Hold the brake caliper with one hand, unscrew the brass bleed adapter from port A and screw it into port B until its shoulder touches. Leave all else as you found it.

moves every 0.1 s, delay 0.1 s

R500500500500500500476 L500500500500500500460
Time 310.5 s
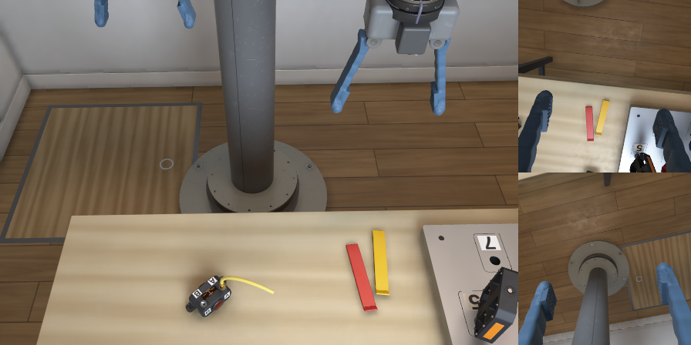C551 R454614418500600500400500505124e374556438 L543621376500600500600500495124e606574429

R500500499501503499500 L500500500500501500460
R501501496503507497500 L500500500500502500460
R502503491507514494500 L500500500500505500500
R503505486511522490500 L500500500500508500461
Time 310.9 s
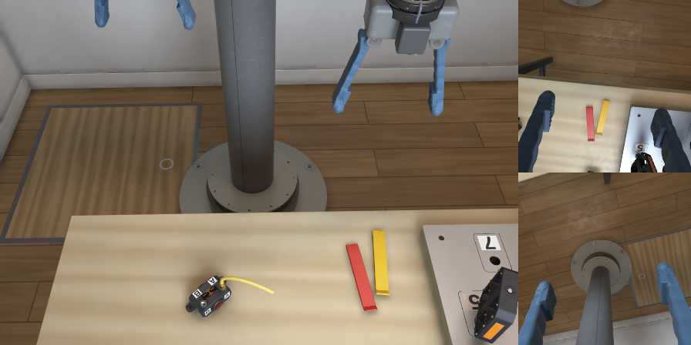C551 R455614417502600502401502510120e373557438 L543621376500600500600500494108e606574429

R503507481515530487500 L500500500500511500500
R503508477518536484500 L500500500500513500500
R503508475520539483500 L500500500500515500500
R503508474522539482500 L500500500500515500500
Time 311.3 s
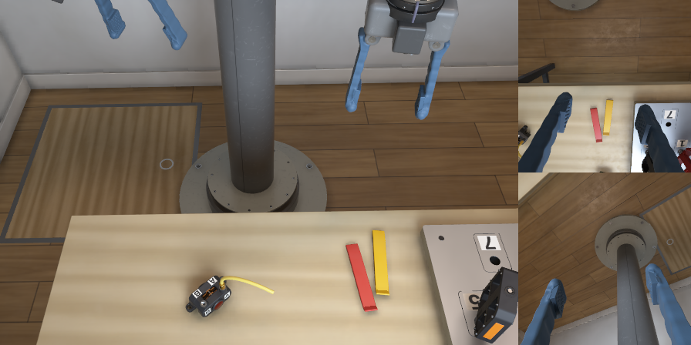C551 R456616411521596516412512546100e370566439 L543621376500600500598500481080e606575429

R504508475523538482500 L500500500500515500500
R505508474524537481500 L500500500500514500500
R505508474524537480500 L500500500500515500500
R505508474525536480500 L500500500500515500500
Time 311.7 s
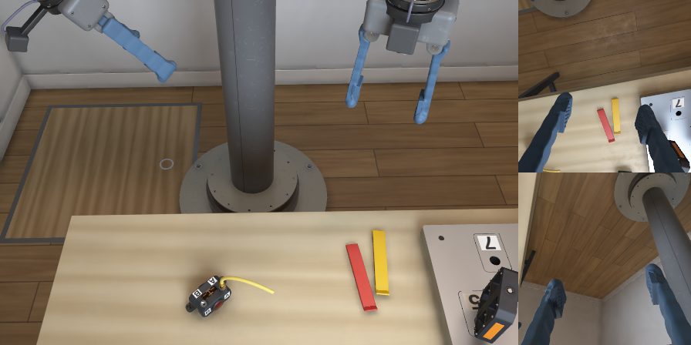C551 R457619402551582525444509583100e367579443 L543621376500600500593500463080e605576429

R505507474526535480500 L500500500500515500500
R506506474527534479500 L500500500500514500500
R506506473528533479500 L500500500500514500500e497508499
R505506473529533478500 L500500500500515500500
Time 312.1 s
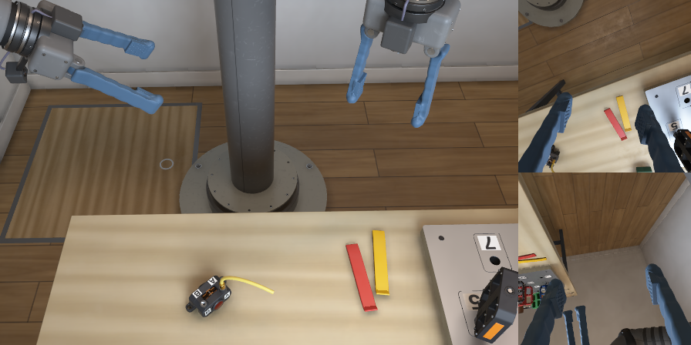C551 R459621393578559521483488598100e365593449 L543621376500600500585500447080e605578429

R505505473530532478500 L500500500500515500500
R504505473531531478500 L500501500500515500500
R504505473532529477500 L500500500500515499500
R504506472532528477500 L500500500500515499500
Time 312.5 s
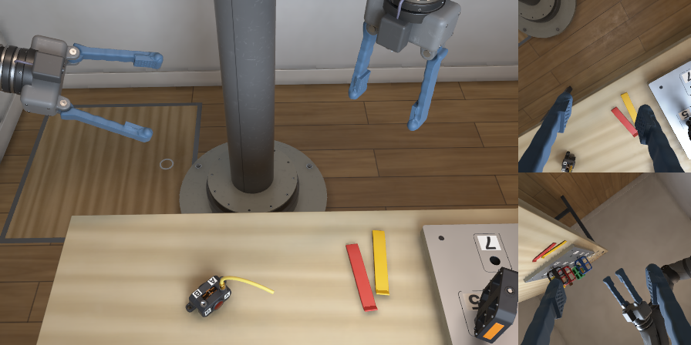C551 R461623383595531504512453588100e365607456 L544621376499600500574500433080e604580429

R504508472532527476500 L500500500500514500500
R504508472533526476500 L500500500500514500500
R505509473534525475500 L500500500500514500500
R505509473534524475500 L500500500500515500500
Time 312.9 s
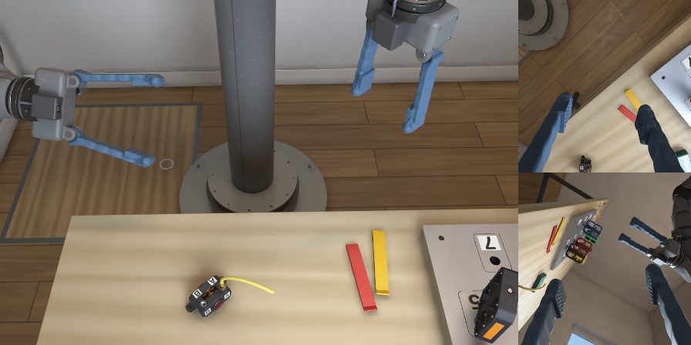C551 R462625373598507480517419557100e367619463 L544621376500600500561500421080e604581429

R505511474535523475500 L500500500500515500500e500500500
R504511473535522476500 L500500500500515500500e500498500
R505512473537521477500 L500500500500515500500
R505512473538520477500 L500500500500515500500
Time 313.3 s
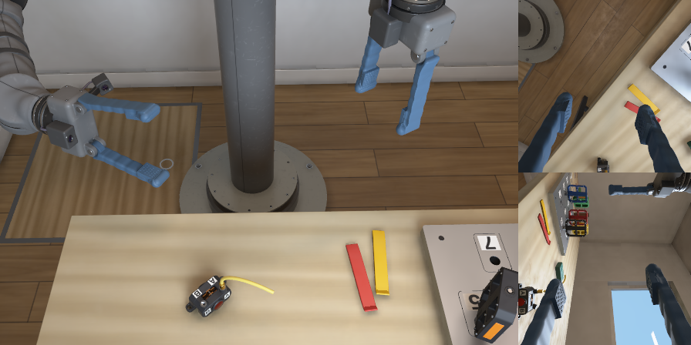C551 R463629364589493454500401515100e372629470 L543621376500600500546500411080e604582429

R506514474539518478500 L500500500500514500500
R507515474540517480500 L500500500500514500500e500498500
R509516475542514482500 L500500500500514500500e501496500
R509519476544512484500 L501500500500515500500
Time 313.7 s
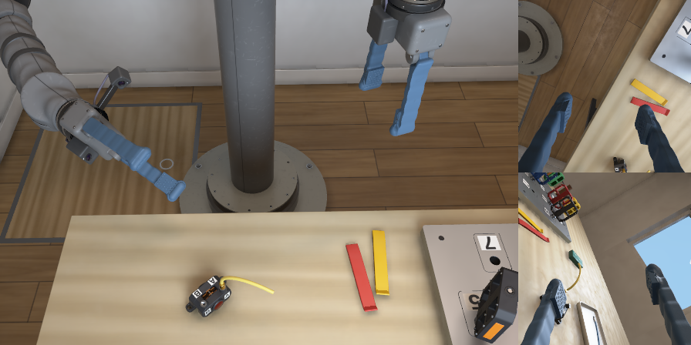C551 R465634354575498434473408471100e373630470 L543621376500600500529500404080e604582428

R509523477545511485500 L500500500500515500500
R508527477546511488500 L500500500500515500500
R508531477546511490500 L500500500500515500500
R507533477547512493500 L500500500500514500500e501499500
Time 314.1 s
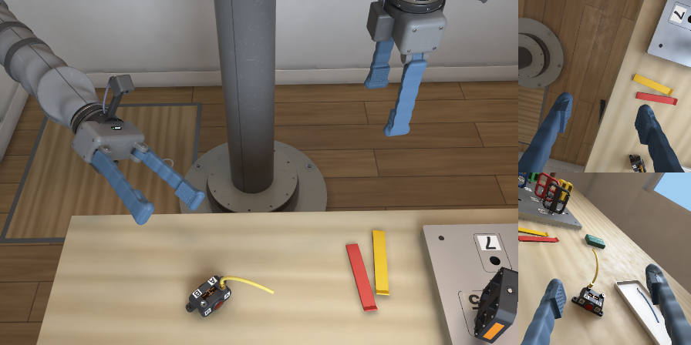C551 R469642347569522430452442434100e369611454 L543621376500600500512500401080e604582428

R506534478545514496500 L500500500500514500500e501497500
R506533480543516500500 L500500500500513500500
R504530484537516503500 L500500500500512500500
R504524488530515505500 L500500500500510500500
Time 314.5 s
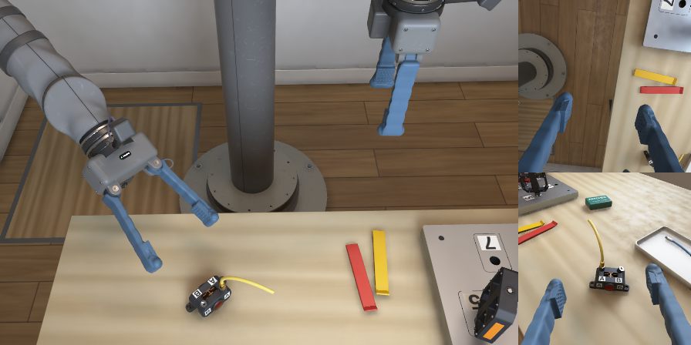C551 R472654339560552440437484424100e380583433 L543621376500600500495500400080e604581428

R503518492522512505500 L500500500500508500500
R503512496515509505500 L500500500499505500500
R502507499509506504500
L500500500500501500500
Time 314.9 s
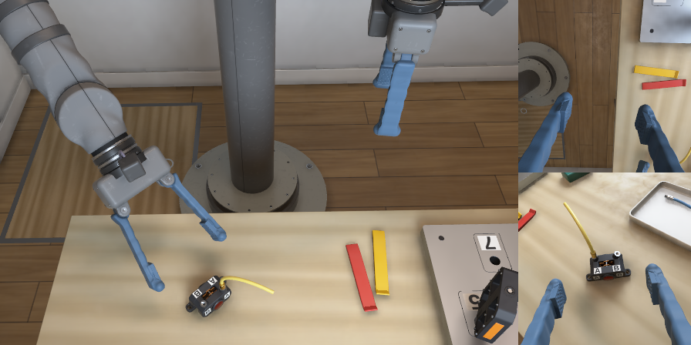C551 R473660336550569447427500431100e402562423 L543621376500600500486500401080e603582428

hold
hold
hold
R501501500
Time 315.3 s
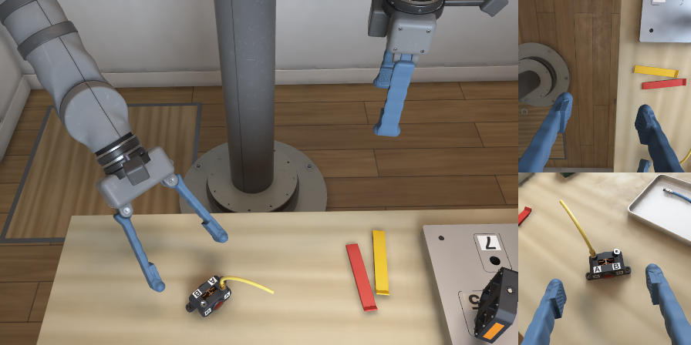C551 R473660336548571448426500433100e407558421 L543621376500600500485500401080e603582428

hold
R501501499500500500475
R502504497
R505508493
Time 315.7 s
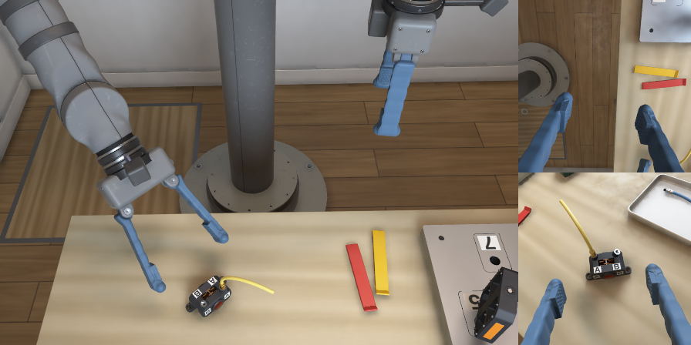C551 R474661336548571448426500433100e407558421 L543621376500600500485500401080e603582428

R509514488
R511516484
R511516485
R509514487
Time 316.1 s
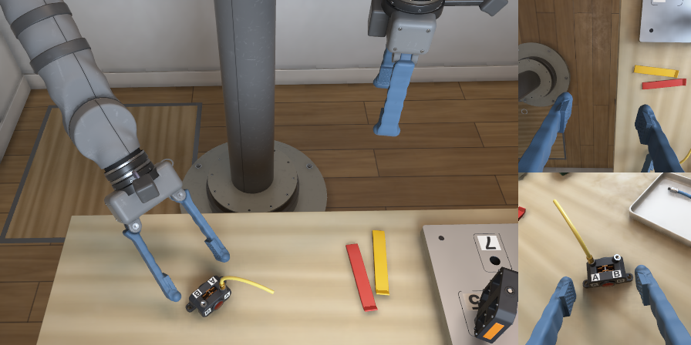C551 R476665332548571448426500432075e413562420 L543621376500600500485500401080e603582428

R507510491
R505507494
R502503497
hold
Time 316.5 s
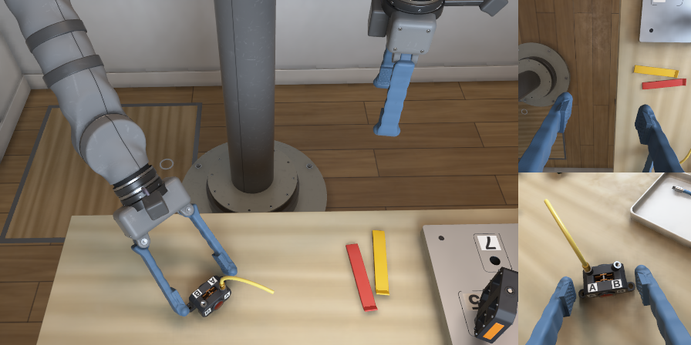C551 R479669329548571448426500432075e418567419 L543621376500600500485500401080e603582428

hold
R500500500500500500460
R500500500500500500460
R500500500500500500460
hold
R500500500500500500460
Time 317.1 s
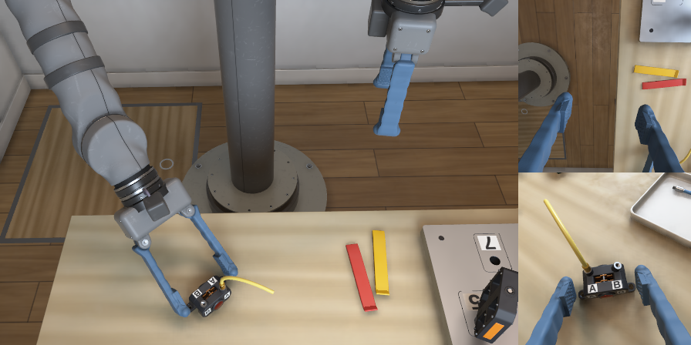C551 R479669329548571448426500432070e418568419 L543621376500600500485500401080e603582428

R500500500500500500460
R500500500500500500490
R500500500500500500490
R500500500500500500490
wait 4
R500497500499500500500 L492501496498504500500
R500492500 L483502490497508500500
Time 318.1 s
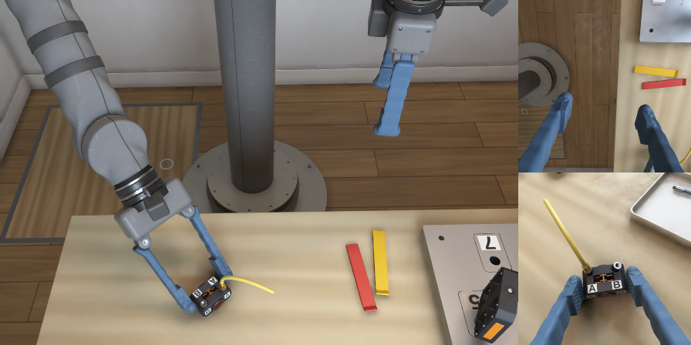C551 R479669329548571448426500432054e418568419 L543621376500600500485500401080e603582428

R500484500497500501500 L467504481496514500500
R501477502496500501500 L455506473495517500500
R502469506495500502500 L446508469494519500500
R504464511494499502500 L443508468494519500500e448514478
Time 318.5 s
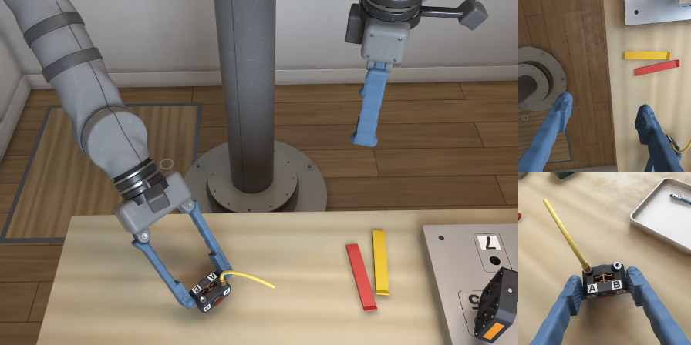C551 R479665329547570446426497433054e416565419 L534622371500600496472496404080e595585423

R508465518493499503500e479474507 L443508467493519500500
R510470524492499503500e478480507 L443508467493519501500
R511478526492500502500 L443509467493519501500
R511485524492500502500 L445509468493519500500
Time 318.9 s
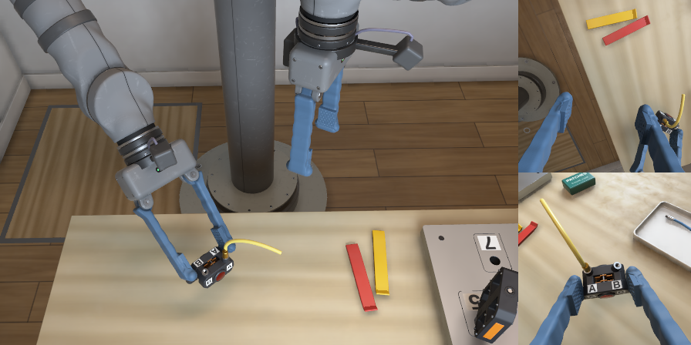C551 R481653335545567441427489433054e409556421 L515625360498600490451490413080e576590416

R509492519494500502500 L450509472492519500500
R506496513495499501500 L459508476492519500500
L471506482493515500500
L481504488495511500500
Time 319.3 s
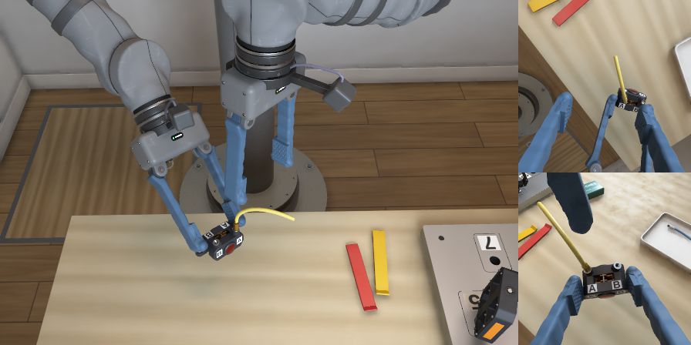C551 R484649342543563435427482434054e404556423 L497628350495599484433485428080e557595414

R500499500500500500500 L489503494497506500500
L496501497498503501500
hold
hold
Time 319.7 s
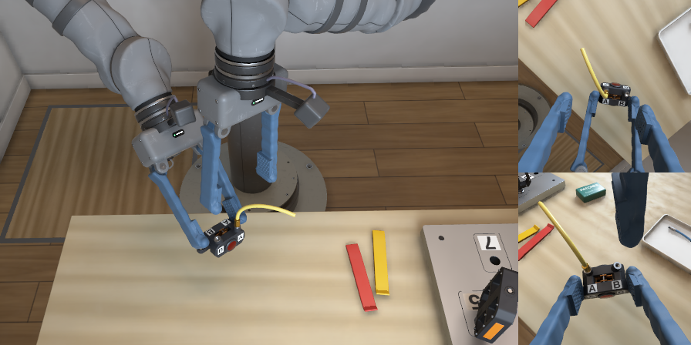C551 R485649342544562435427482434054e403556423 L492629347493598481426482435080e552596414

hold
L499504499499507499460
L499509498499514497460
L498515497499519496460
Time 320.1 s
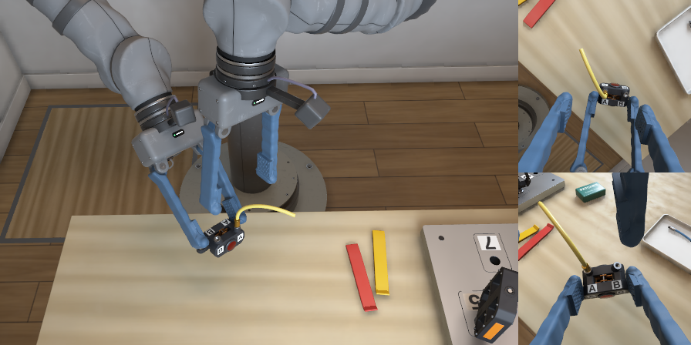C551 R485649342543562435427482434054e403556423 L492630346492598480425481437080e552597414

L498518496498520495500
L498519496498520496460
L498518496498521496477
L499517496498521496500
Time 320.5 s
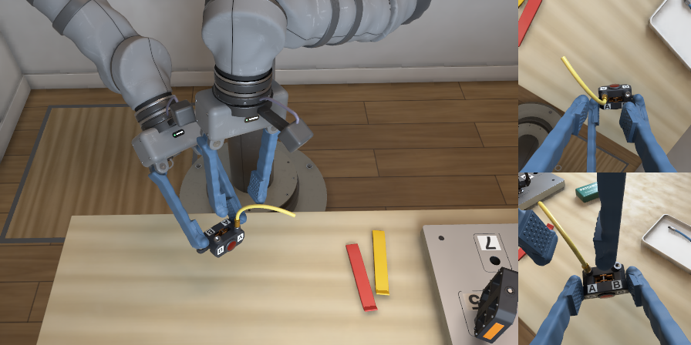C551 R485649342543562435427482434054e403556423 L491635345493598481411485457040e550600415

L499517497498521496500
L499515497498520496500
L499513498498520496500
L499510498498520496500
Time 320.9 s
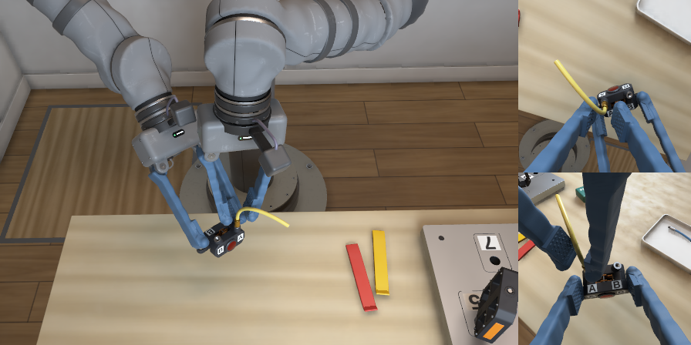C551 R485649342543562435427482434054e403556423 L491641344493598481403489481018e549602416

L499509498498520496500
L499506498499514497500
L499505499
hold
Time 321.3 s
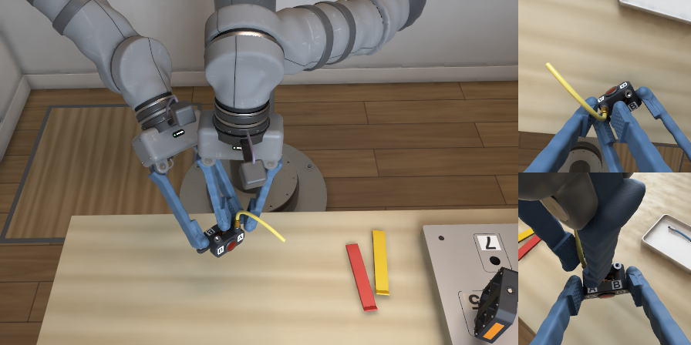C551 R485649342543562435427482434054e403556423 L490644343493598480400493503018e549603416

hold
hold
L501500500500500500482
hold
hold
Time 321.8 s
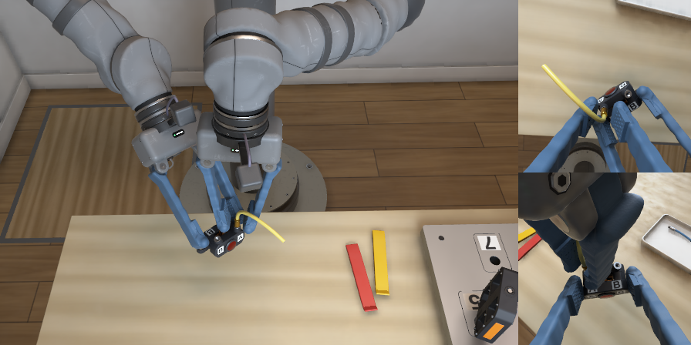C551 R485649342543562435427482434054e403556423 L490645343493598481400494505018e549603416

hold
hold
R500500500
hold
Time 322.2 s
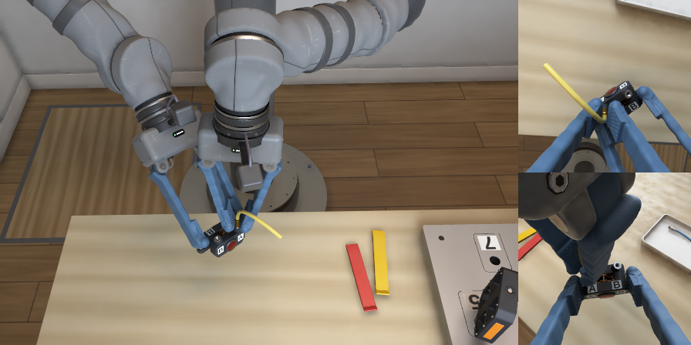C551 R485649342544562435427482434054e403556423 L491645343493598481400494505006e549603416

hold
R500500500500500500527
hold
hold
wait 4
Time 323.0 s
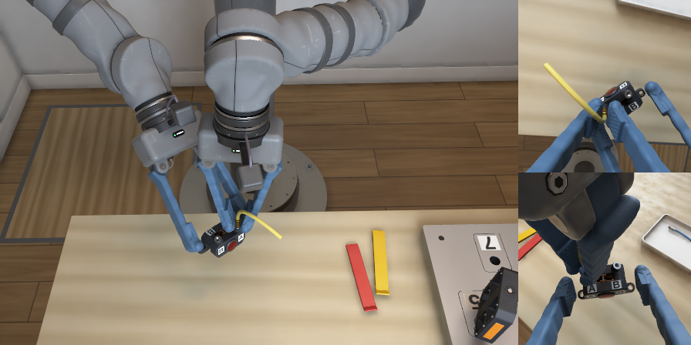C551 R485649342544562435427482434081e403556423 L491645343493598481400494505006e549603416

hold
R501502500498500499500
R502505498496499497500
R503508497493498493500
R503510494490497490500
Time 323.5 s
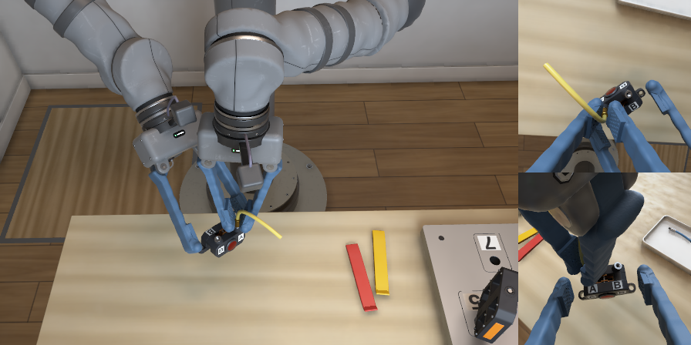C551 R485649342544561434427481434081e402559423 L491645343493598481400494505006e549603416

R502510494489497489500
R500508495490498491500
R499504496492499494500
hold
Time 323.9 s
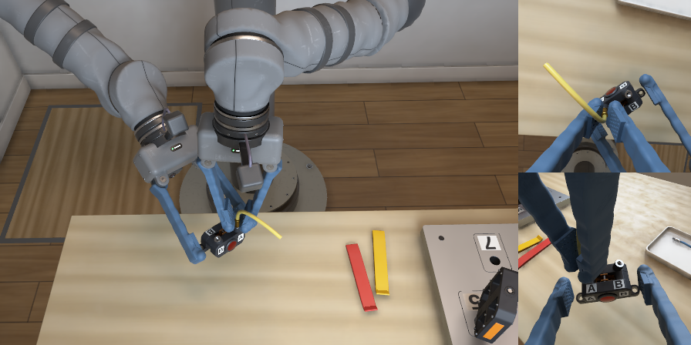C551 R486653340552548430427482434081e392578426 L491645343493598481400494505006e549603416

hold
hold
R500501501500500500460
R500501501500500500460
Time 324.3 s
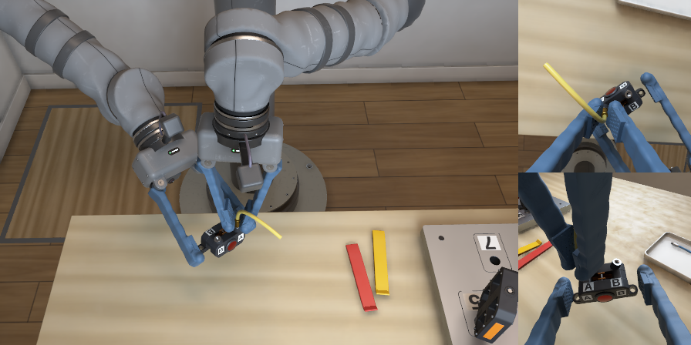C551 R486653340554544428427481434081e390584428 L491645343493598481400494505006e549603416

R500500500500500500460
R500500500
R500500500500500500490
R500500500500500500490
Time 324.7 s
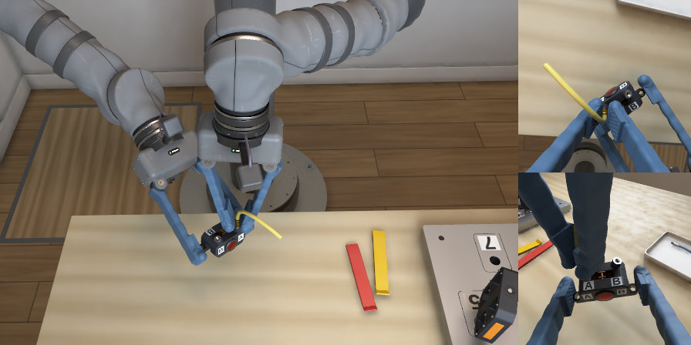C551 R486653340554544428427481434072e390584428 L491645343493598481400494505006e549603416

R500500500500500500490
hold
hold
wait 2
L500500500501490502500
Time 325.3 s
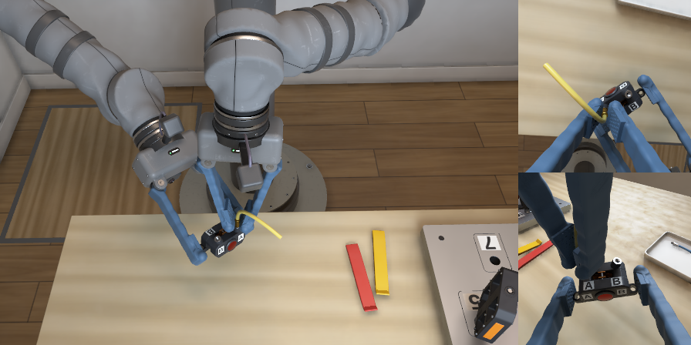C551 R486653340554544428427481434072e390584428 L491645343493598481400494505006e549603416

L500500500501480504500
L500499500502468507500
L500499500503460508500
L500499500504449510500
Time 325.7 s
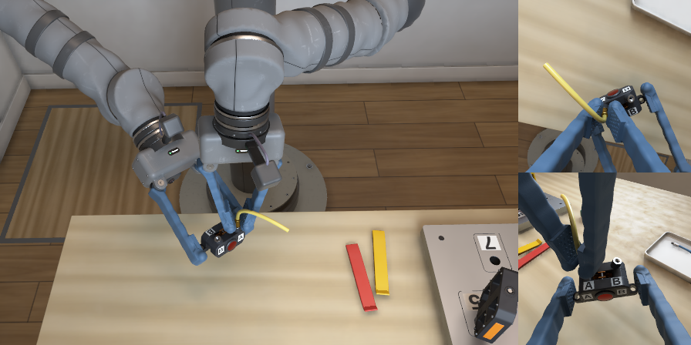C551 R486653340554544428427481434072e390584428 L491645343493598480403489480006e549603416

L499500500504441512500
L499500500504436513500e496505502
L500500500505434513500e495505502
L500499500505433513500
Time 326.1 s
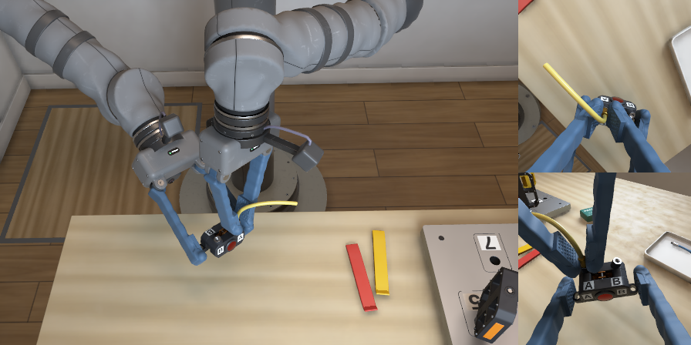C551 R486653340554544428427481434072e390584428 L491645343493598480441480422006e548604417

L500499500505433513500
L500499500505433513500
L499500500505433513500
L499500500505433513500
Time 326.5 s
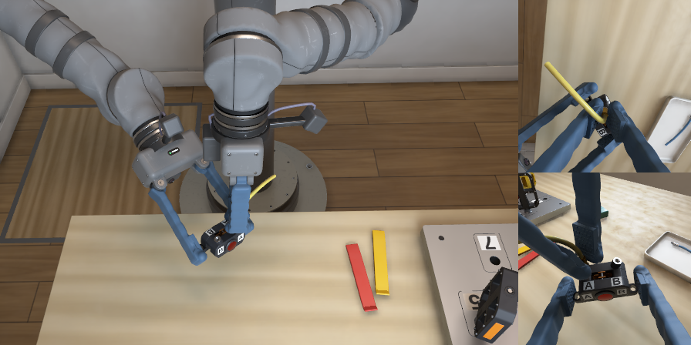C551 R486653340554544428427481434072e390584428 L491645343493598480519482403006e547605417

L500500500505433513500
L500500500505433514500
L500500500505433514500
L500499500504433513500
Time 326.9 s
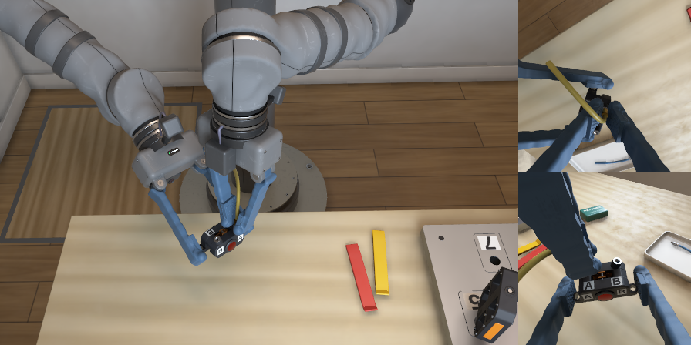C551 R486653340554544428427481434072e390584428 L491645343493598481585495447006e545606417

L500499500505433513500
L500499500505433513500
L500500500505433514500
L500500500504433513500
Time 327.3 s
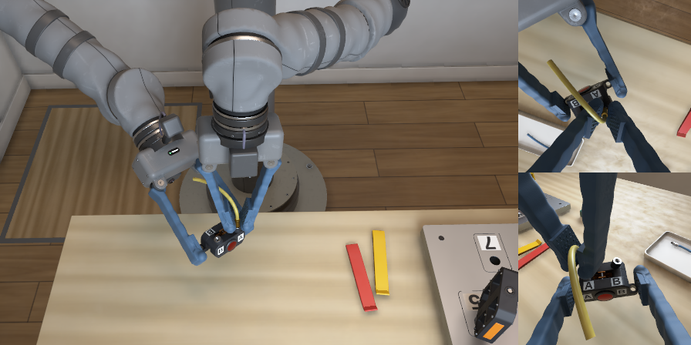C551 R486653340554544428427481434072e390584428 L491645343494598481596511524006e544607418

L500500500504433513500e492507504
L500499500505433513500
L500499500505437513510
L500499500503456509507
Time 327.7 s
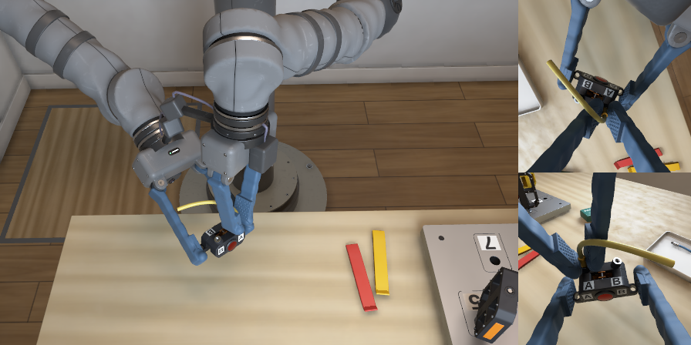C551 R486653340554544428427481434072e390584428 L490645343493598481547520586006e541609419

L500500500501477504500
L500500500500493501500
L499501500500502499500
L500500500499522496500
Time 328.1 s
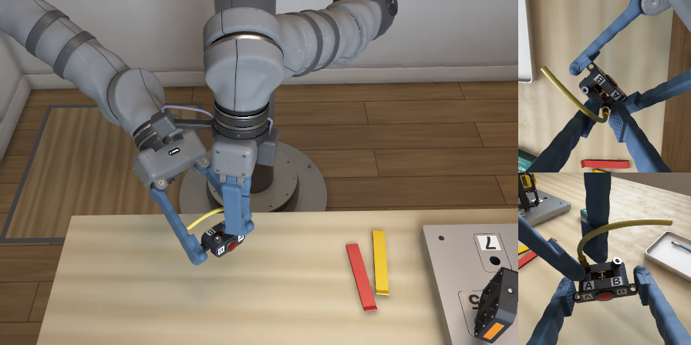C551 R486653340554544428427481434072e390584428 L490645343493598481518520596013e540610420

L500500500497543492500
L501500500496558489500
L500500500495564487500
L500500500495565487500
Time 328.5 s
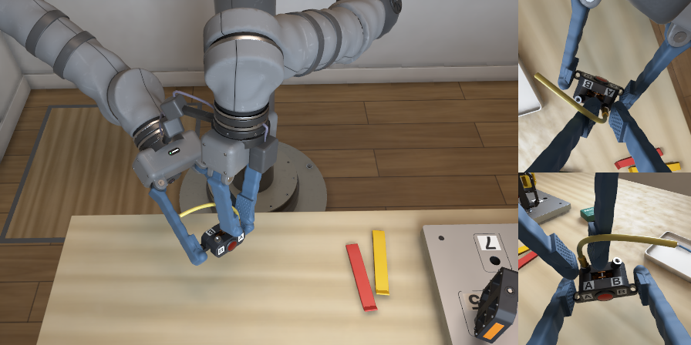C551 R486653340554544428427481434072e390584428 L490645343493598481564519575013e541609419

L500500500496565487500
L500500500496565487500
L500500500496565487500
L500500500496565487500
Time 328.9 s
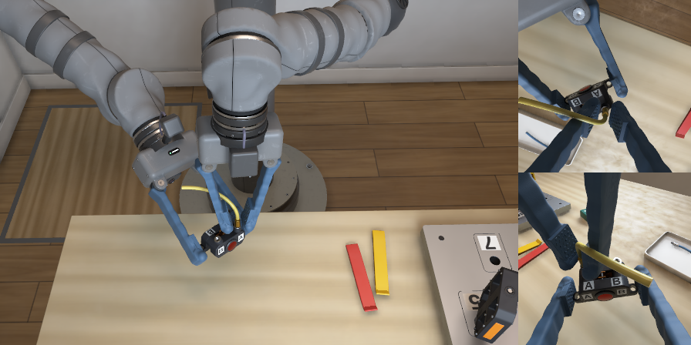C551 R486653340554544428427481434072e390584428 L490645343494598481599508507013e543608418

L500500500496565487500
L500500500496565488500
L500500500495565488500
L500500500495565488500
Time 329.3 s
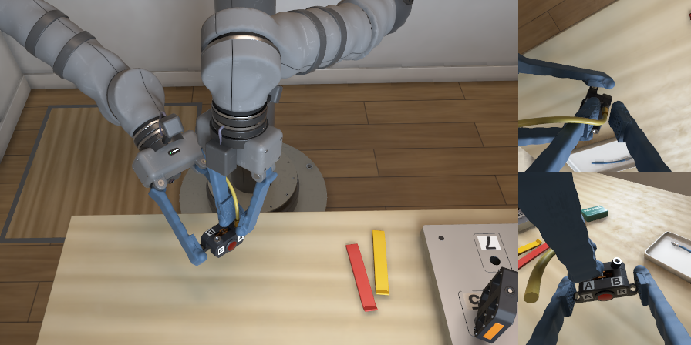C551 R486653340554544428427481434072e390584428 L490645343494598481575492434013e545606418

L500500500495565487500
L500500500495565487500
L500500500495565487500
L500500500495565487500
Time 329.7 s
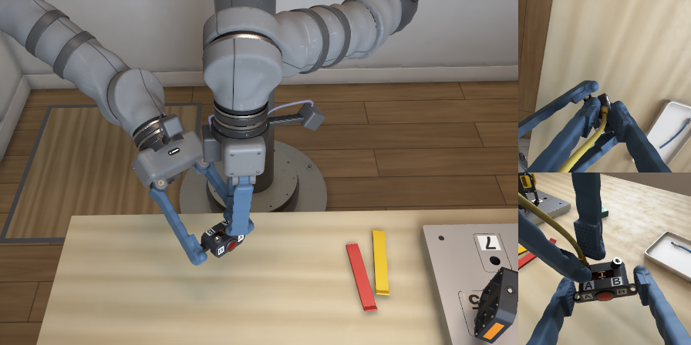C551 R486653340554544428427481434072e390584428 L490645343493598480505480402013e547605417

L500499500495566487500
L500500500496566487500
L500500500496565487500
L500500500495565487500
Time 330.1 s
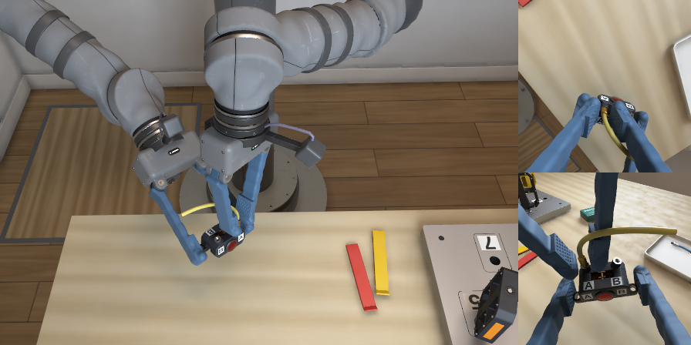C551 R486653340554544428427481434072e390584428 L490645343493598480432481429013e548604417

L500500500495565487500
L500500500495565487500
L500500500496565487500
L500500500496565488500
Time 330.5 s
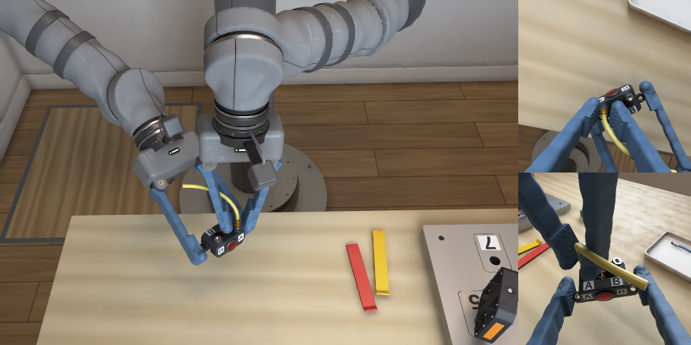C551 R486653340554544428427481434072e390584428 L490645343493598480400493499013e549603416

L500500500496565488500
L500500500495565488500
L500500500495562488500
L500500500497544491500
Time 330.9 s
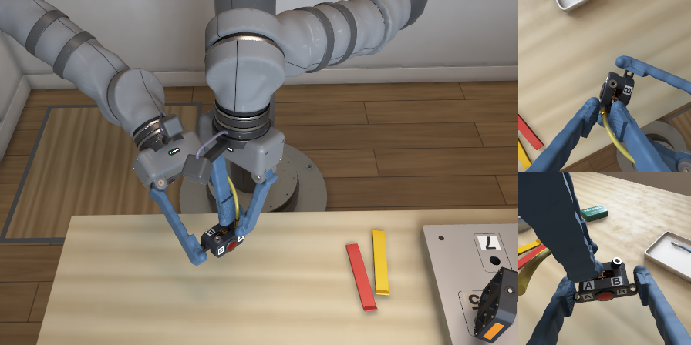C551 R486653340554544428427481434072e390584428 L490645343492598481429508570013e549602416

hold
hold
L500499500500501500487
hold
